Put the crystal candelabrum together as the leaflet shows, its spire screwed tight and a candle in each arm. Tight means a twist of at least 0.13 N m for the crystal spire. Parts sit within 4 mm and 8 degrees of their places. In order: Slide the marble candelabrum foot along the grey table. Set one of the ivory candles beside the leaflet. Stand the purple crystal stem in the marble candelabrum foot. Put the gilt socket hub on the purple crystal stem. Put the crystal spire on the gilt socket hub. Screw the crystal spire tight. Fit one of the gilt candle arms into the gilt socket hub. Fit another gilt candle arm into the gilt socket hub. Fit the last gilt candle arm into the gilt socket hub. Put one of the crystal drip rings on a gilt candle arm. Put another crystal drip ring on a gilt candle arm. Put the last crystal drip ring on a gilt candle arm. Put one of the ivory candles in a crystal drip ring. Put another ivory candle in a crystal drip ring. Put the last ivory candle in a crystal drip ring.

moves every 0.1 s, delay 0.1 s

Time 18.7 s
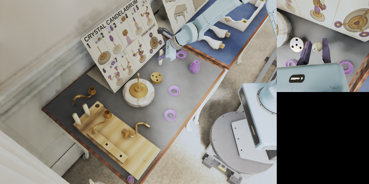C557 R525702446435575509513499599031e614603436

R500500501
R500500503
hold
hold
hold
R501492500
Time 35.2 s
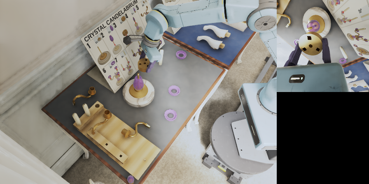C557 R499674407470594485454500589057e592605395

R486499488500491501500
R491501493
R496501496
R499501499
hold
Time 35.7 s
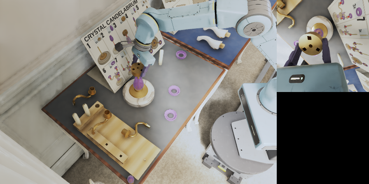C557 R494675403470594483447499585057e588609395

hold
hold
R500499500
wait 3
R501503499499500499500
R502507499
R502508499
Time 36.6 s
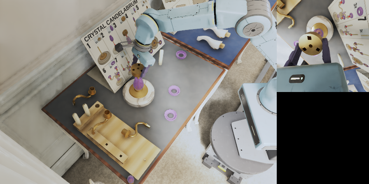C557 R494677403471594482447500585057e587610395

R501506500
R500507500499500500500
R500509500
R501511500
R501513500
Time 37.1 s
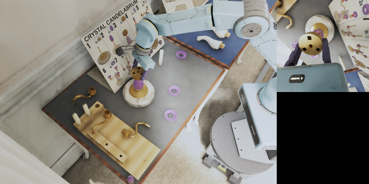C557 R495682403471594482447500585057e586611395

R501512500
R501508500
R500503500
R500501500
hold
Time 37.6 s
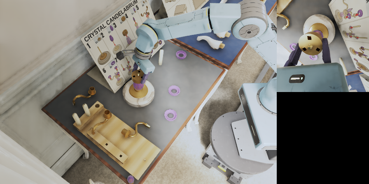C557 R495686403471594482447500585057e585612396

hold
hold
R500501500500500500514
hold
hold
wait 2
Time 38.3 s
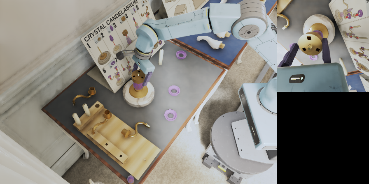C557 R495686403471594482447500585071e585612396

R499500502
hold
hold
R500500500
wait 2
R500491500
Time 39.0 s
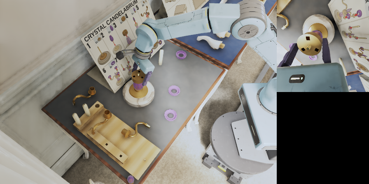C557 R494687403471594482447500585071e585612396

R500482498
R500479490500501501500
R499484479500501501473
R499493462499502501500
R499503450499503502500
